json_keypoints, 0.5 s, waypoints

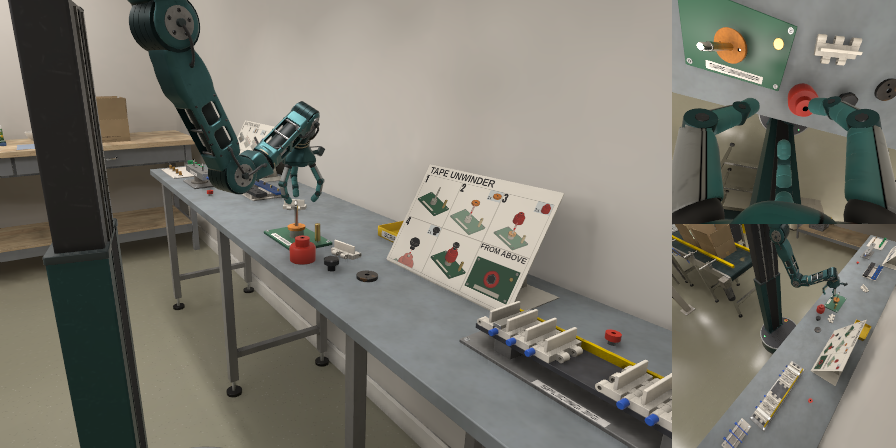R 411 250 176, 0 1 -100, -2 -100 -1, 66, tips 0 -41 152, 36 21 152, -36 21 152. Base. Camera 55 -1075 517, 32 90 -30, 94 -33 0
{"arm": {"points": [411.3, 249.5, 295.6, 412.0, 293.2, 175.8, 410.6, 207.1, 175.4], "thumb": [0.0, -41.4, 152.1], "index": [35.8, 20.7, 152.3], "middle": [-35.7, 20.6, 152.3]}, "base": [0.0, 0.0, 0.000]}

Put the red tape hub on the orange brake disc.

{"arm": {"points": [400.8, 190.9, 232.8, 411.1, 233.3, 113.0, 390.2, 149.5, 112.7], "thumb": [0.0, -40.6, 152.1], "index": [36.1, 21.0, 152.3], "middle": [-36.3, 20.8, 152.3]}}
